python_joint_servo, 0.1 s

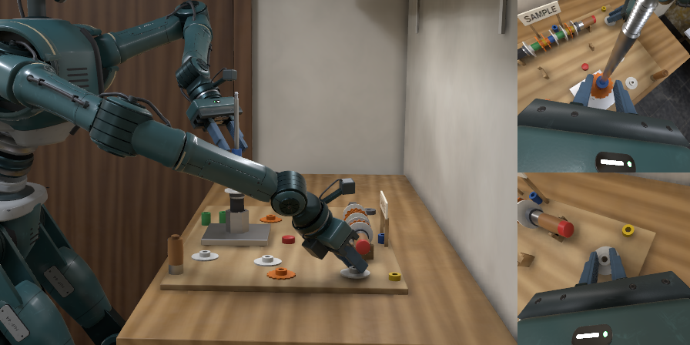R joints 73 36 -99 52 -59 26 -41, 689 -246 37, 58 41 -71, 58 -81 0, 21. L joints 114 34 -120 126 -128 39 70, 441 11 212, 49 -49 -72, -72 -70 -1, 37. Torso joints 359. Base. Camera 608 -1625 453, -7 98 -18, 100 7 0
right.servo_j([1.274, 0.625, -1.733, 0.911, -1.028, 0.451, -0.717])
right.gripper.move(0.021)
left.servo_j([1.992, 0.587, -2.099, 2.204, -2.241, 0.676, 1.214])
left.gripper.move(0.037)
torso.move(0.359)
base.move(0.000, 0.000, 0.000)

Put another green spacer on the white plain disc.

right.servo_j([1.377, 0.682, -1.823, 1.050, -1.095, 0.432, -0.564])
right.gripper.move(0.000)
left.servo_j([1.971, 0.654, -2.091, 2.296, -2.313, 0.759, 1.285])
